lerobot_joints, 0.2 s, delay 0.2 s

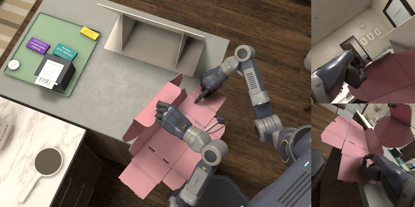R joints 42 31 -20 75 61 -110 -87, 454 -260 879, 3 20 -98, 16 97 20, 0, tips 33 78 94, 29 113 120, 6 40 64, -10 37 58, -22 37 54. L joints -35 24 -24 114 -61 -88 44, 467 -4 1105, 69 12 -72, -71 -13 -70, 0, tips 18 -40 107, 18 -57 107, 6 -45 63, -10 -43 56, -22 -42 51. Torso joints 609. Base. Camera 227 223 2096, 26 -22 -94, -64 -77 0
{"right_j1.pos": 41.9, "right_j2.pos": 31.5, "right_j3.pos": -19.7, "right_j4.pos": 75.0, "right_j5.pos": 61.4, "right_j6.pos": -109.6, "right_j7.pos": -86.8, "right_grip.pos": 0, "right_thumb_x.pos": 33.1, "right_thumb_y.pos": 77.9, "right_thumb_z.pos": 94.1, "right_index_x.pos": 28.9, "right_index_y.pos": 113.3, "right_index_z.pos": 120.2, "right_middle_x.pos": 5.7, "right_middle_y.pos": 40.2, "right_middle_z.pos": 64.2, "right_ring_x.pos": -9.7, "right_ring_y.pos": 37.2, "right_ring_z.pos": 58.4, "right_little_x.pos": -22.0, "right_little_y.pos": 37.4, "right_little_z.pos": 54.1, "left_j1.pos": -35.3, "left_j2.pos": 24.3, "left_j3.pos": -24.4, "left_j4.pos": 113.7, "left_j5.pos": -61.3, "left_j6.pos": -87.8, "left_j7.pos": 43.6, "left_grip.pos": 0, "left_thumb_x.pos": 17.6, "left_thumb_y.pos": -40.4, "left_thumb_z.pos": 106.5, "left_index_x.pos": 18.5, "left_index_y.pos": -57.5, "left_index_z.pos": 106.7, "left_middle_x.pos": 6.5, "left_middle_y.pos": -44.9, "left_middle_z.pos": 62.6, "left_ring_x.pos": -10.4, "left_ring_y.pos": -43.1, "left_ring_z.pos": 55.6, "left_little_x.pos": -22.0, "left_little_y.pos": -41.9, "left_little_z.pos": 51.0, "t1.pos": 608.6, "forward.pos": 0.0, "left.pos": 0.0, "turn_left.pos": 0.0}

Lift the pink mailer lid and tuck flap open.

{"right_j1.pos": 41.7, "right_j2.pos": 30.8, "right_j3.pos": -21.2, "right_j4.pos": 75.5, "right_j5.pos": 57.7, "right_j6.pos": -108.1, "right_j7.pos": -87.0, "right_grip.pos": 0, "right_thumb_x.pos": 33.1, "right_thumb_y.pos": 77.8, "right_thumb_z.pos": 94.1, "right_index_x.pos": 25.7, "right_index_y.pos": 81.2, "right_index_z.pos": 126.3, "right_middle_x.pos": 5.9, "right_middle_y.pos": 40.3, "right_middle_z.pos": 64.2, "right_ring_x.pos": -9.7, "right_ring_y.pos": 37.2, "right_ring_z.pos": 58.2, "right_little_x.pos": -21.8, "right_little_y.pos": 37.5, "right_little_z.pos": 54.1, "left_j1.pos": -42.3, "left_j2.pos": 9.5, "left_j3.pos": -35.9, "left_j4.pos": 112.7, "left_j5.pos": -88.6, "left_j6.pos": -88.5, "left_j7.pos": 59.6, "left_grip.pos": 0, "left_thumb_x.pos": 19.6, "left_thumb_y.pos": -53.0, "left_thumb_z.pos": 97.7, "left_index_x.pos": 20.1, "left_index_y.pos": -47.0, "left_index_z.pos": 101.8, "left_middle_x.pos": 6.5, "left_middle_y.pos": -44.2, "left_middle_z.pos": 63.2, "left_ring_x.pos": -10.6, "left_ring_y.pos": -43.4, "left_ring_z.pos": 55.4, "left_little_x.pos": -21.3, "left_little_y.pos": -41.1, "left_little_z.pos": 51.7, "t1.pos": 607.5, "forward.pos": 0.0, "left.pos": -0.2, "turn_left.pos": 0.0}
